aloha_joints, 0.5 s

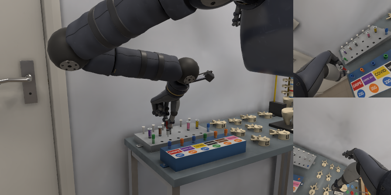R joints 91 50 -63 114 69 -96 57, 529 -205 438, 0 0 -100, 100 0 0, 96, tips 15 -12 123, 21 106 124, 4 106 125, -13 107 122, -28 104 102. L joints 58 46 -98 127 13 -86 101, 429 151 101, 6 1 -100, -98 -17 -6, 0, tips 15 -38 124, 16 -59 125, 7 -44 64, -10 -42 57, -22 -41 52. Torso joints 750. Camera -328 466 367, 93 -30 -21, -31 -95 -2
[1.018, 0.805, -1.711, 2.222, 0.224, -1.500, 1.760, 0.00, 0.015, -0.038, 0.124, 0.016, -0.059, 0.125, 0.007, -0.044, 0.064, -0.010, -0.042, 0.057, -0.022, -0.041, 0.052, 1.595, 0.881, -1.107, 1.981, 1.206, -1.684, 0.989, 1.00, 0.015, -0.012, 0.123, 0.021, 0.106, 0.124, 0.004, 0.106, 0.125, -0.013, 0.107, 0.122, -0.028, 0.104, 0.102, 0.750]

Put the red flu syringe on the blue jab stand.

[1.002, 0.808, -1.720, 2.233, 0.192, -1.508, 1.774, 0.00, 0.016, -0.045, 0.122, 0.017, -0.052, 0.123, 0.007, -0.044, 0.065, -0.010, -0.041, 0.058, -0.021, -0.040, 0.053, 1.595, 0.881, -1.107, 1.982, 1.206, -1.684, 0.990, 1.00, 0.015, -0.012, 0.123, 0.021, 0.106, 0.124, 0.004, 0.106, 0.125, -0.013, 0.107, 0.122, -0.028, 0.104, 0.102, 0.750]
